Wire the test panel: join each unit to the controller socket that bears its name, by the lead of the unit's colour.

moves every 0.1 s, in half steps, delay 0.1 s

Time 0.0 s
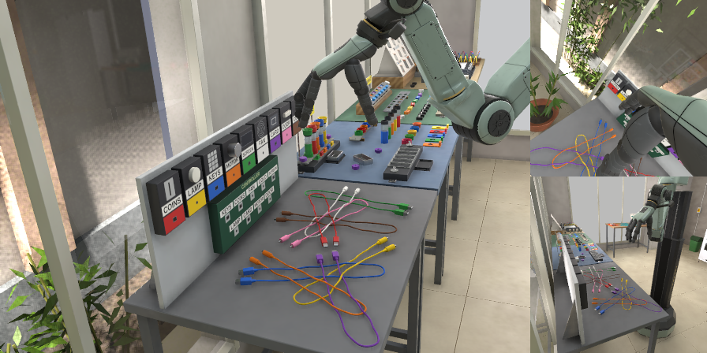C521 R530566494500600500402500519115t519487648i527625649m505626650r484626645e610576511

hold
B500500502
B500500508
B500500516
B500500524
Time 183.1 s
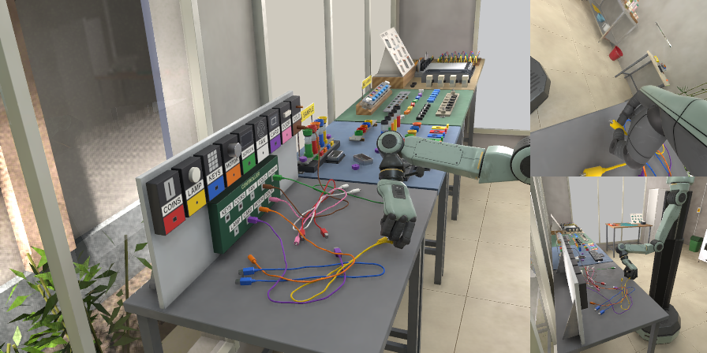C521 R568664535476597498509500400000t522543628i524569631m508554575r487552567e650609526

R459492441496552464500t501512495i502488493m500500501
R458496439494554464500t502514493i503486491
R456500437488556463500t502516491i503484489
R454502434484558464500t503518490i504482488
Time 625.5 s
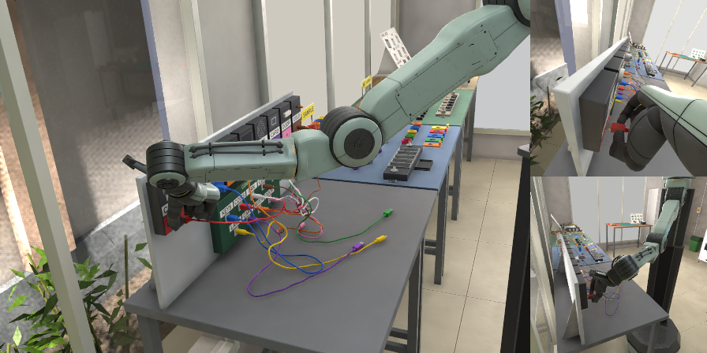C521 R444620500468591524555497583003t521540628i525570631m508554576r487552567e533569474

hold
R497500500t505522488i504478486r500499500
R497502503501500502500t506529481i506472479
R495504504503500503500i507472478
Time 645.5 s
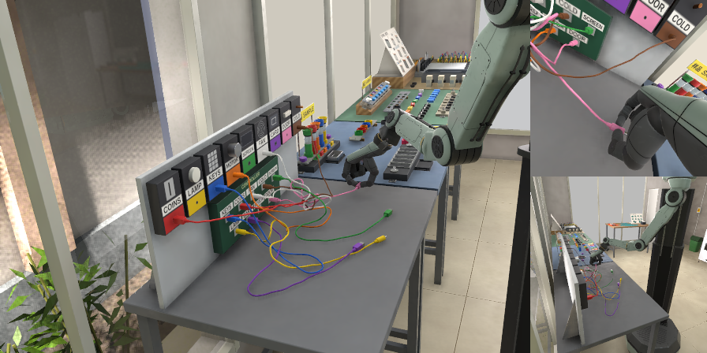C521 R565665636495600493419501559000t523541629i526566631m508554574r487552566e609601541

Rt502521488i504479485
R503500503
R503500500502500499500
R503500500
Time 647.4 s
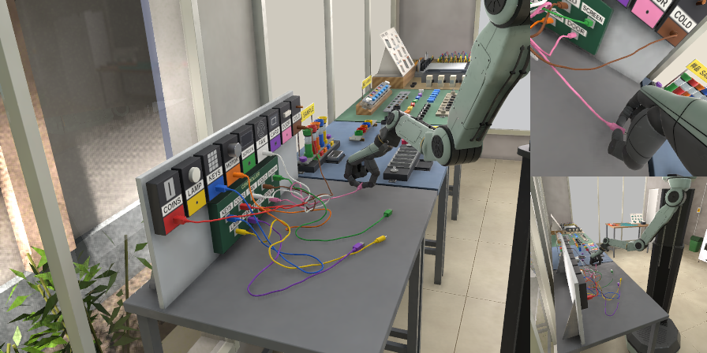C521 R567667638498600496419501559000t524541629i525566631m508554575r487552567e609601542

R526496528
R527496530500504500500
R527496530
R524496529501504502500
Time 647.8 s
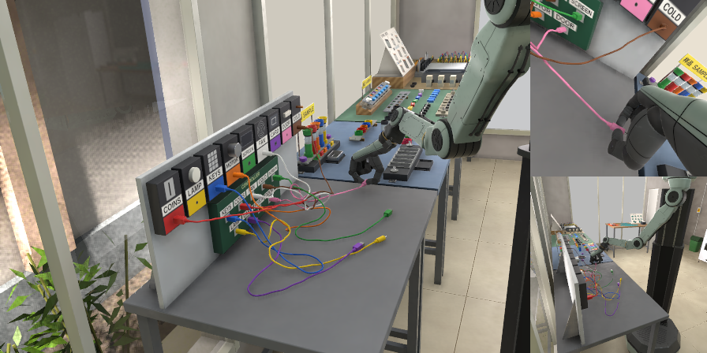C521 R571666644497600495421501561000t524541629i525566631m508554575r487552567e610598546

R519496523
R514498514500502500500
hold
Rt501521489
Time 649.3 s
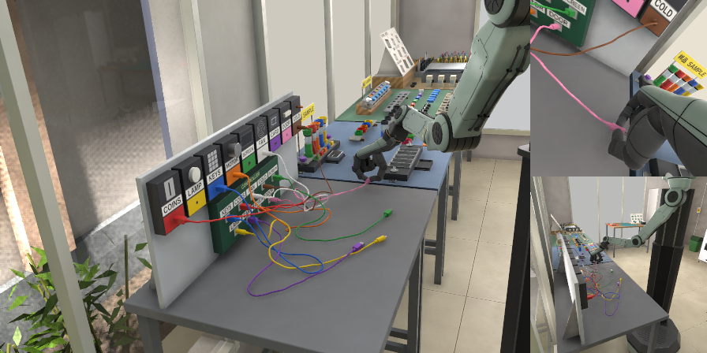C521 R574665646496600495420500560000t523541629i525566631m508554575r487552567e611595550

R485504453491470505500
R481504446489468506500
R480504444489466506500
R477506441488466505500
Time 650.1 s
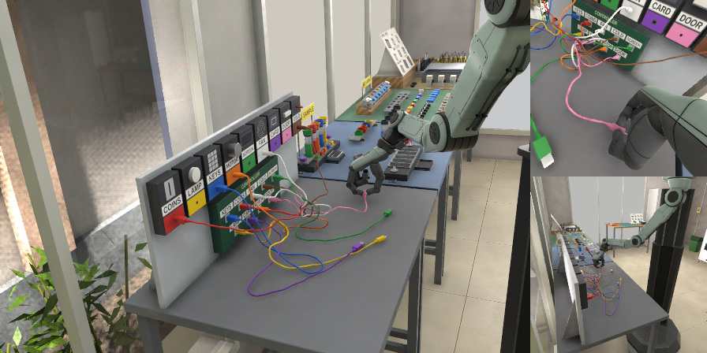C521 R566668622496598479402500518000t523541629i525566631m508554575r487552567e610595551

R481516451487478500500
R485516466490484500500t501519490
R491516479493490501500t500517492i504481487
R497514490t500513494i503485490m500500499r500500499
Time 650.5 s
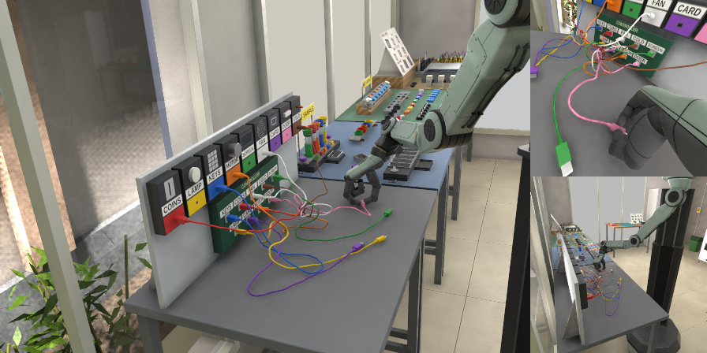C521 R562672613500595470400501503000t522541629i525566631m508554575r487552567e607593552

R499508496498498501500t500509496i503488492
hold
Ri499489493r500500501
R500502500i495492495m500500501
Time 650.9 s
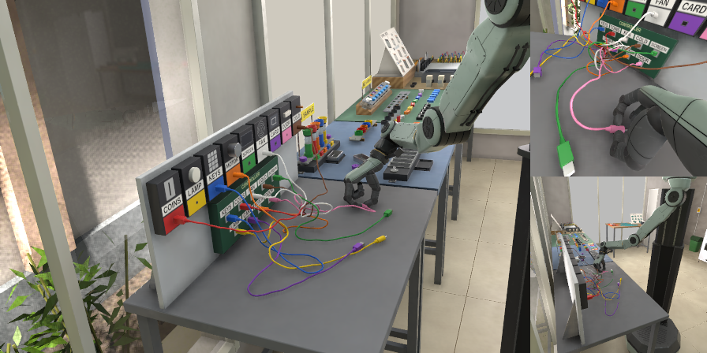C521 R562674612500595469400500501000t519540629i531564630m508554574r487552566e606592554

Rt504512495i496490494
hold
Rt504511496
Rt503513494i503487491
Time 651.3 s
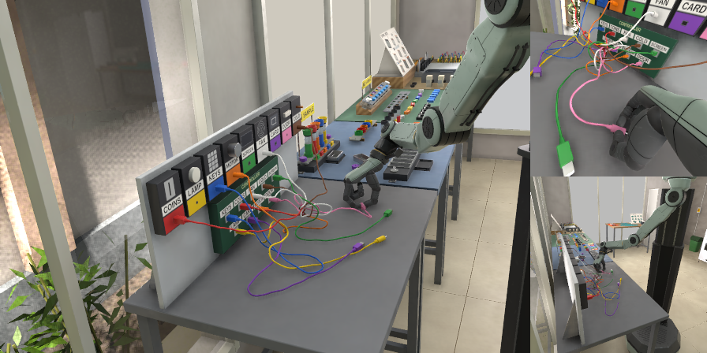C521 R562674612500595469400500501001t521540629i525565631m508554575r487552567e606592554

Rt502509496i502491494
Rt500502499i500498499
Rt499500500i500501500
Rt500499500
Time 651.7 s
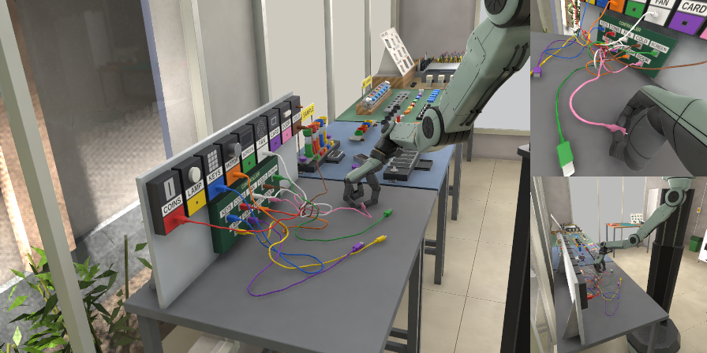C521 R562674612500595469400500501002t521539629i525566631m508554575r487552567e606592554

Rt500499500i500501500
Rt500499500i500501500
Rt500496500i499504500
Rt501492501i499511499m500499505r500498504
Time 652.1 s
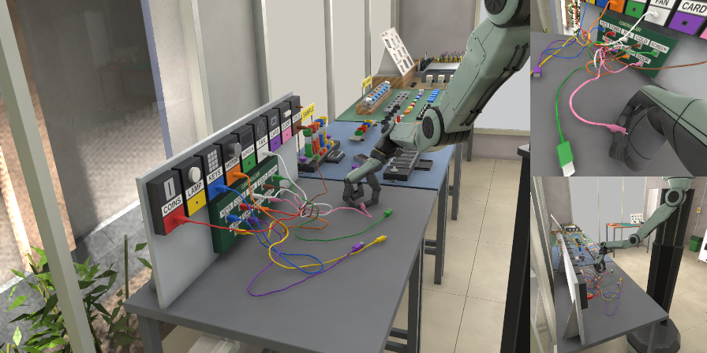C521 R562674612500595469400500501005t521537629i524569631m508554575r487552567e606592554

Rt501491500i498512499m500498509r500498506
Rt501493500i499506500m500498509r500499506
Rm500500507r500499506
Rt500502500m500500505r500499506
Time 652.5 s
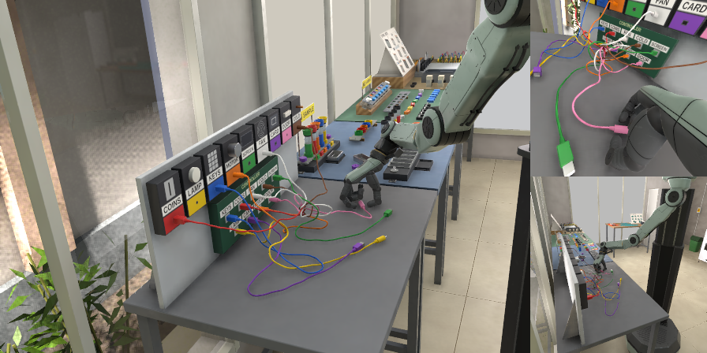C521 R562674612500595469400500501019t522528629i523579631m508552586r487550575e606592554

R500498500t500505500r500498505
R500490500t500505500
R500480500500502500500t500504500m499500501
R500468503503506500500
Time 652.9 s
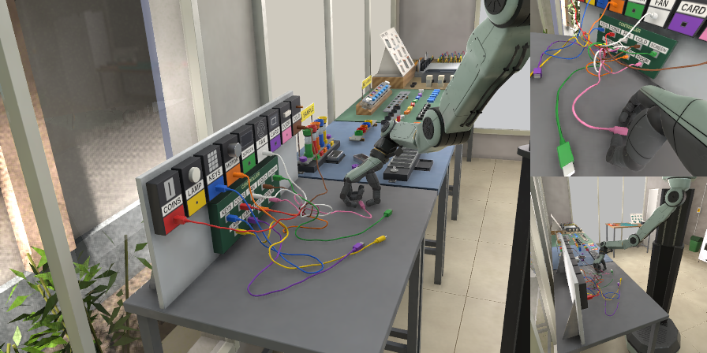C521 R562672612500595469400500502013t522533629i523578631m508552589r487548580e606593553

R500460503506508501500
R501464502507508499500
R501476502504508499500
R501490502
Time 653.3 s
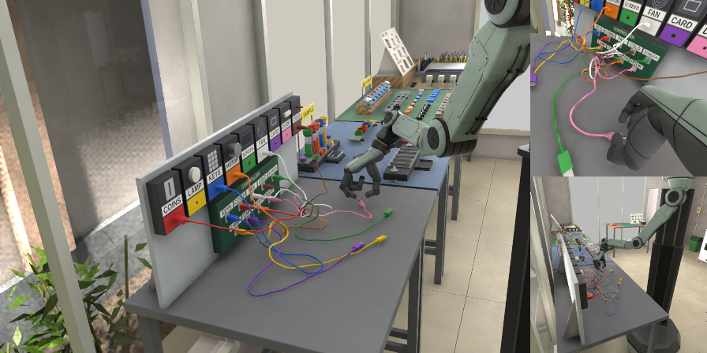C521 R562664613498597474400500508012t522534629i523578631m507552589r487548580e608598546

R500498500
R498500501500500500500
hold
R500500500500502500500i500499500
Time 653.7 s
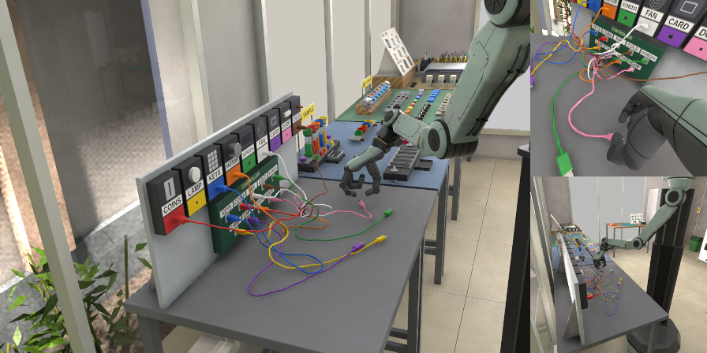C521 R562664613498596474400500509012t522534629i523578631m507552589r487548580e608598546

R502498499500512500500t501502499i501497499
R503498497503526500500t500499500i500499500
R505498496503544500500t500500499i500499500
R505498496503558500500t500501500
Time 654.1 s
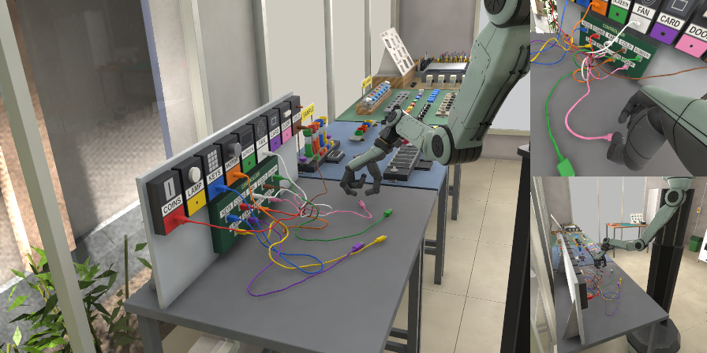C521 R562664613493597476404500529011t522535628i523577631m507552589r487548580e610603538

R503498495502566499500t500501500
R505498493503568497500
R505498496503568497500
R503498495503566497500
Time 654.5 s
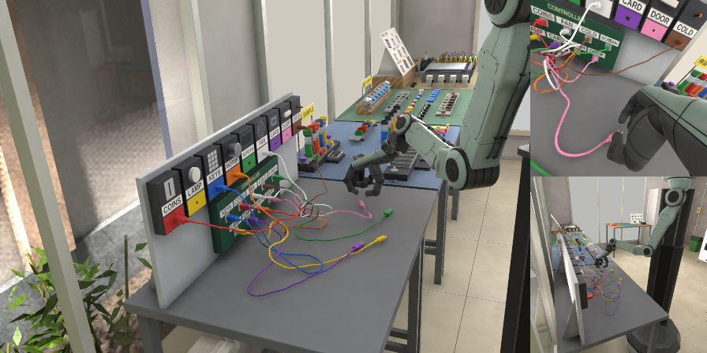C521 R563663612484597482426500567010t522535628i524577631m507552589r487548580e612609523

R503498495503562497500
R502498496503558497500
R502498496502556499500
R502500496500554500500
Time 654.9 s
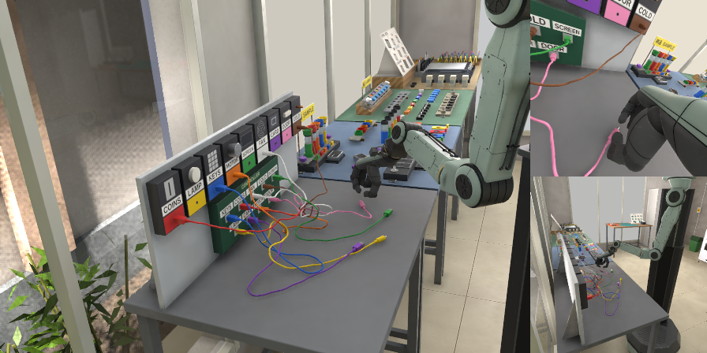C521 R563662612479598494470500595010t522535628i524577631m507552589r487548580e612614505

R502502496500552500500
R501502494503552503500
R501502494502552506500
R499502496501552507500
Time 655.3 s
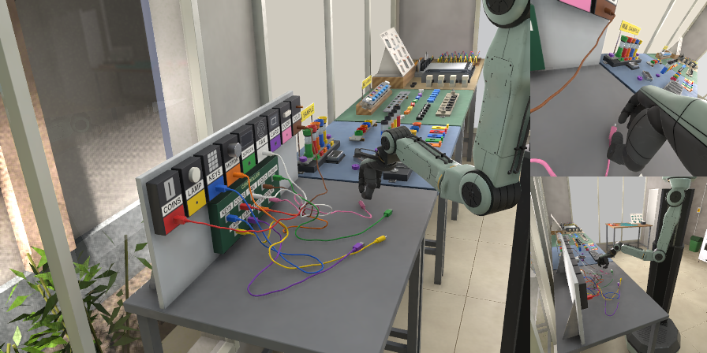C521 R564662611475597504510499599010t522535628i524577631m507552589r487548580e613614500

R499504496502552509500
R501506494502552509500
R499506493503552510500
R498504494505552509500
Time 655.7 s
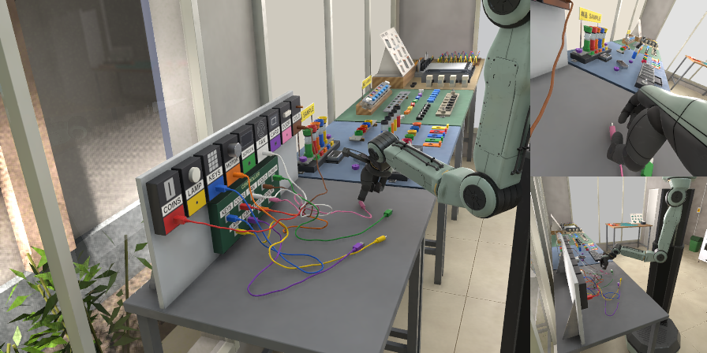C521 R563663610472595516548499588010t522535628i524577631m507552589r487548580e612614498

R498504494506554508500
R498506494506556508500
R496506495508558509500
R496506495509560508500
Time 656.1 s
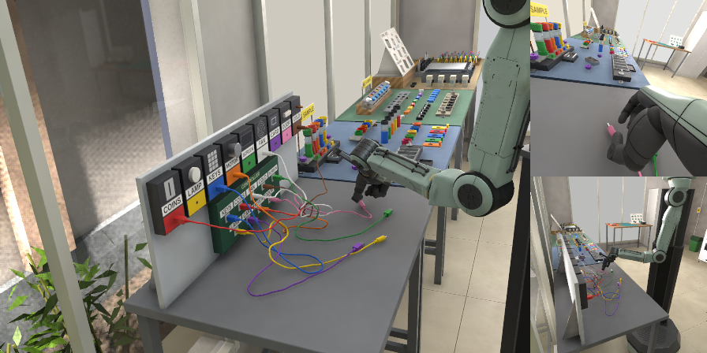C521 R563664610476591533580500559010t522535628i524577631m507552589r487548580e608614502

R496506495509562505500
R497504497508552504500
R497502497504534502500
R499502498501518502500
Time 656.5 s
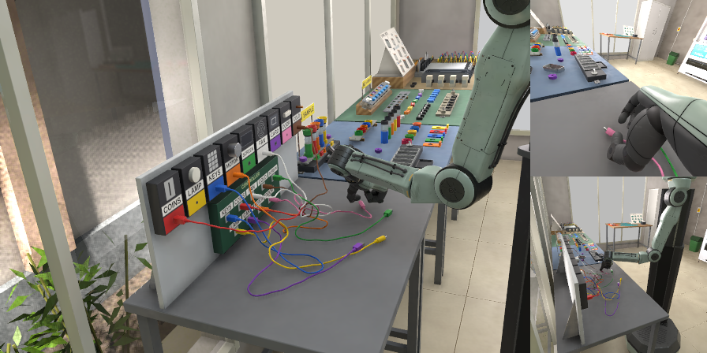C521 R563665610488588545596499528010t522535628i524577631m507552589r487548580e601612508

R500500500500508500500
hold
hold
hold
R500502503500504500500
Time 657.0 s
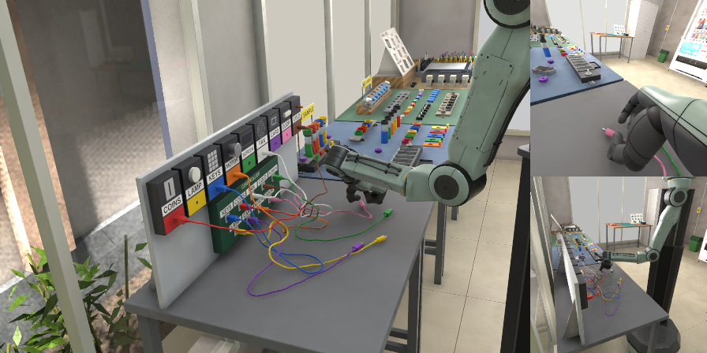C521 R563665610490588546598499522010t522535628i524577631m507552589r487548580e598611510

R498506504500510500500
R498512507498518501500
R498518507498522501500
R498524507500518500500
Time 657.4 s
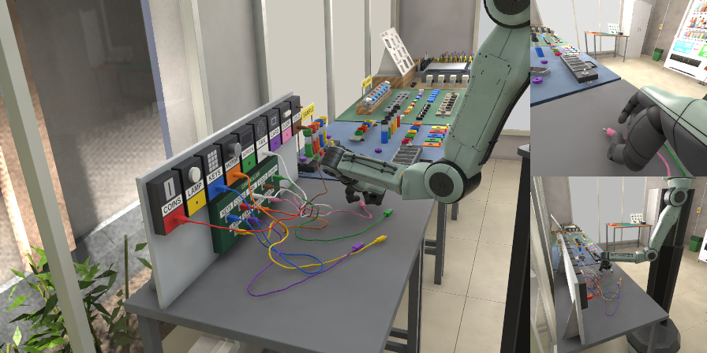C521 R563666610493588547599500514010t522535628i524577631m507552589r487548580e595610513

R498528504500510500500
R500526503500506500500
R500520500
R502514499
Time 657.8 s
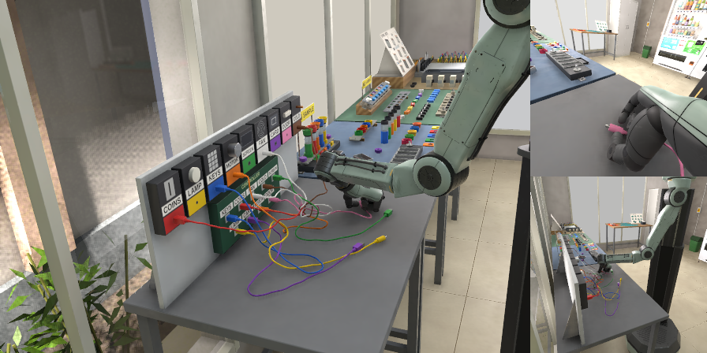C521 R563672612498588547600500504010t522535628i524577631m507552589r487548580e591608518

R500508500
hold
hold
R500502500487492500500t500501501i500498500
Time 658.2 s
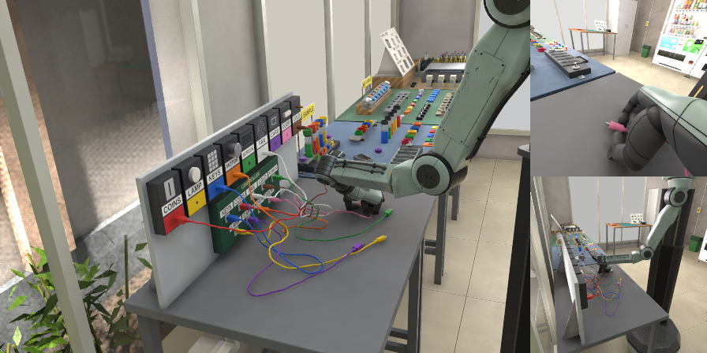C521 R563674612498588548600500504009t522536628i524577630m507552589r487548580e591608518

R501502502479482499500t500504501i501495500
R503502500492476499500
R504504499507476499500i500495500
R503504497508486501500t499502500i500495500
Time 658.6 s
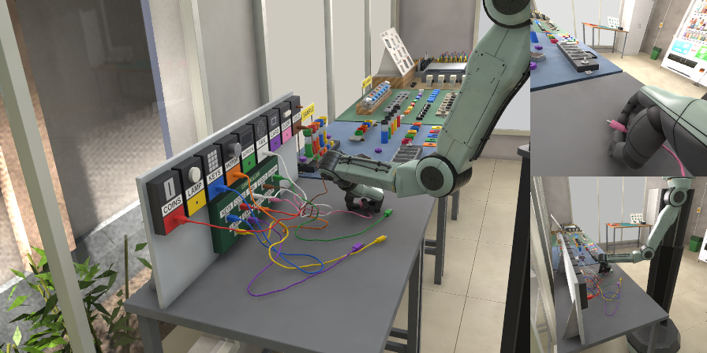C521 R563674612492591540598500517004t523539629i524572631m507552589r487548580e593609517

Ri500495500
R502502499502498499500t499500499i500497499
Rt501508495i502490494m501500497r500501497
Rt502516491i504484489m501500496r500500496
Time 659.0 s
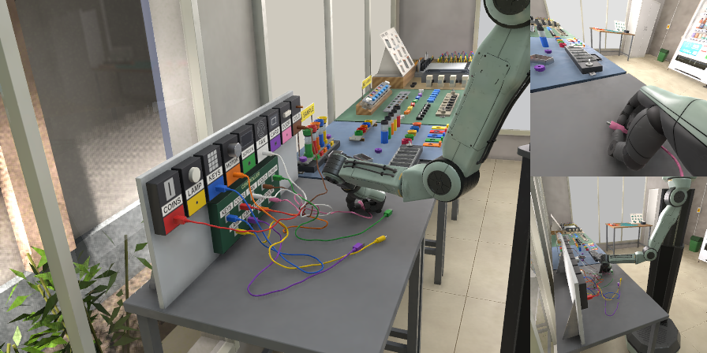C521 R563674612491590543598500522001t523540628i525568630m508552588r487548579e596610514

Rt502517491m500500496
R502494499t501514494i502487494m500500496r500500497
R500486500t501509497i502491497m500500496r500500497
R497472503500498500500t501508498i502492497m500500496r500500497
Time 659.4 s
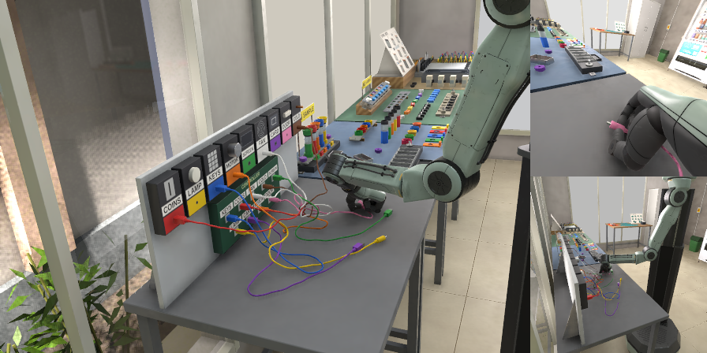C521 R563673611491590543598500522000t523541627i525568630m508552583r487548575e596610513

R495460504500492500500t501508497m500500496r500501497
R492446509500484500500m500500496r500501497
R487438513500478500500
R484434516500474500500m500501498r500501497
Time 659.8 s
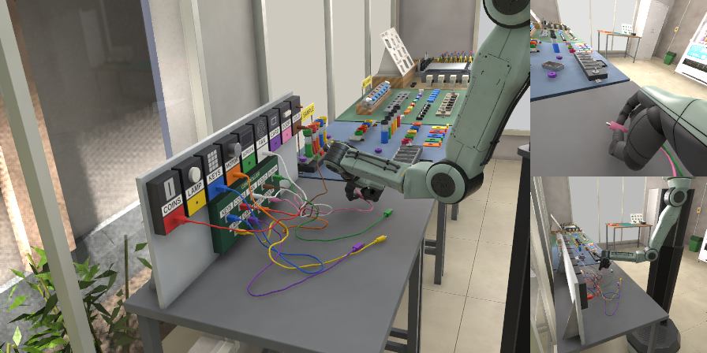C521 R561661613486590541595500533000t522541628i526568630m508552578r487549570e598611511

R480432519500472500500m500501498
R472426526501466502500m500502498r500501498
R466420531501462502500t502509496m500501499r500502499
R462416536500460500500t502510496i501490495
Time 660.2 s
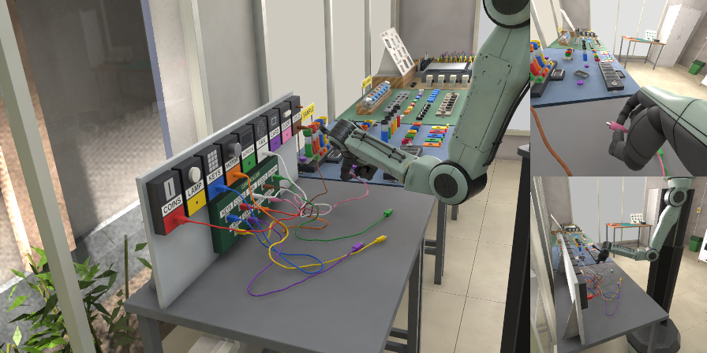C521 R555645618476590536583500555001t522541628i526568630m508554575r487551568e599611512

R456416541500458500500t502509496i501491495
R452422542500460500500
R444430546499462498500
R435446553497466497500t502510496
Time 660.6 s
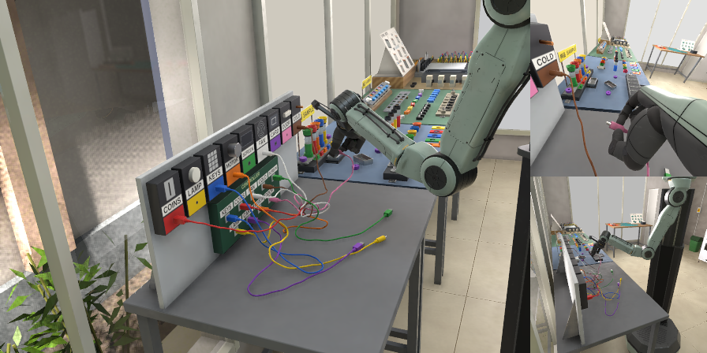C521 R545629626467590528565500576001t523541628i525568630m508554575r487552568e596609518

R425464559498470494500
R419476559496472493500t502512495i501489494
R419482556498476494500t502514493i502487492
R432490546497484497500t503516492i503485491
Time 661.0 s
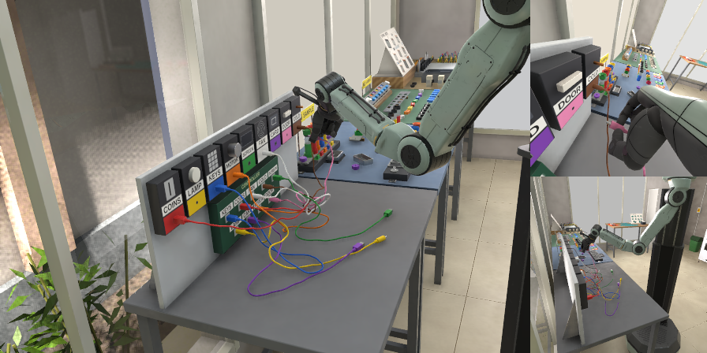C521 R526621640467593517544500590000t523541628i525568630m508554575r487552568e583598536

R446498532499490498500t503518491i503483490
R466502518t503519489i503481488
R482504507
R493504504t502518491i503483490
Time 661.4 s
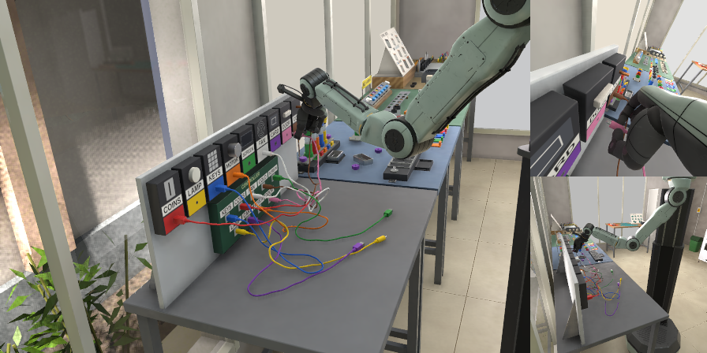C521 R518621645467593514540500592000t524542628i525567630m508554575r487552568e579593541

Rt502513494i502487493m500500499r500500499
Rt501509496i501491495m500501498r500501498
Rt502508497i501492496m500500499r500500499
hold
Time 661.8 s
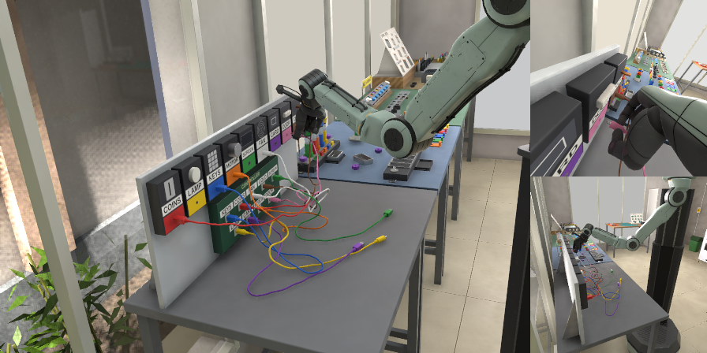C521 R517622646467593515540500592001t524541628i525568630m508555574r487553566e578592541

Rm500500501
hold
R500500500499500498500
R498500501493498498500
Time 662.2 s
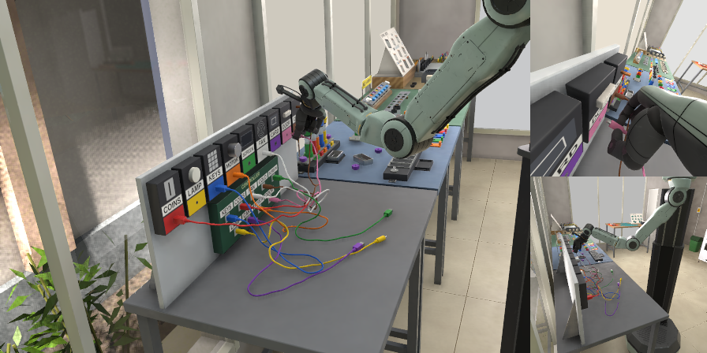C521 R517622645467593514540500592001t524541628i525568631m508555575r487552566e578592542

R494502502490496498500
R492504506487496497500
R492504506487496497500
R489500506t501511495i502490494r500500501
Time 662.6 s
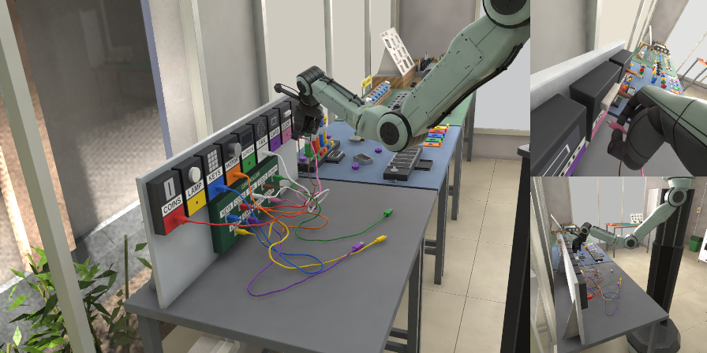C521 R516623646469595505538507592001t524541628i525568631m508555575r487552566e576588546

R488498505497498500500t500509496i501492495
R490498503
R493500504
R494500502t501509496
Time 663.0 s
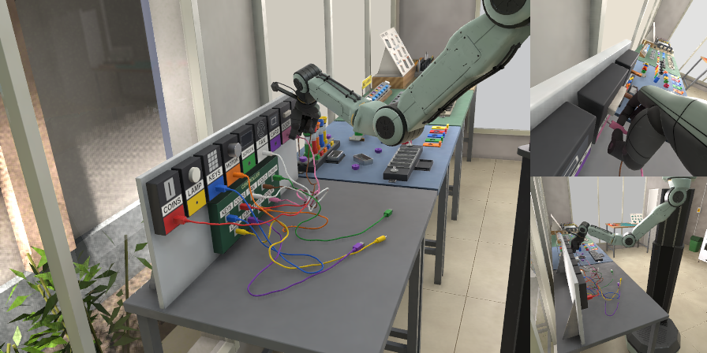C521 R514623647469595504537509593001t524541628i525568630m508555575r487552567e574586548

Ri502491495
Rt502512494i502489494m500499501
Rt502514493i503487492
Rt502516492i503485491
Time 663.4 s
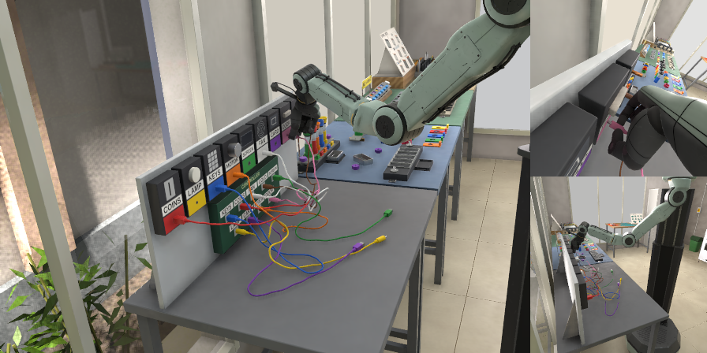C521 R514623647469595504537509593001t524541628i525568630m508554576r487552567e574586548

Rt503518491i503483489
Rt503519490i502481488
hold
hold
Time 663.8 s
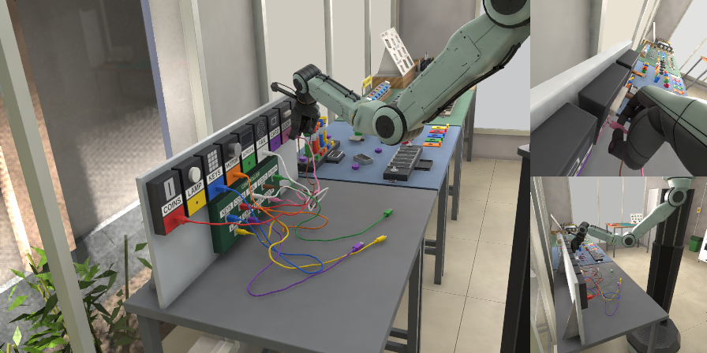C521 R514623647469595504537509592000t524542628i525568630m508554576r487552567e574586548

hold
R498500501
R497502503
hold
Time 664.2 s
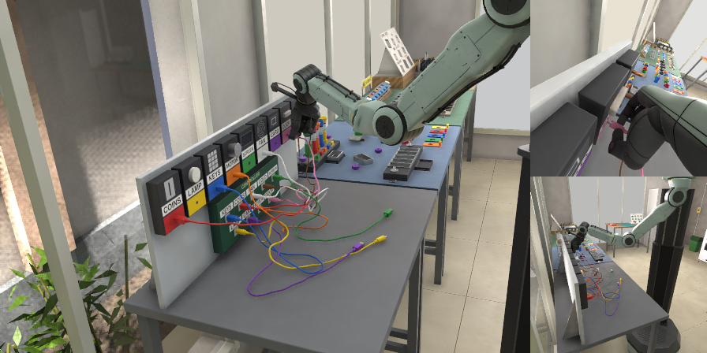C521 R513623647469595504537509593000t524542628i525567630m508554576r487552567e574586548

hold
R497500503
hold
hold
R497496500500502500500
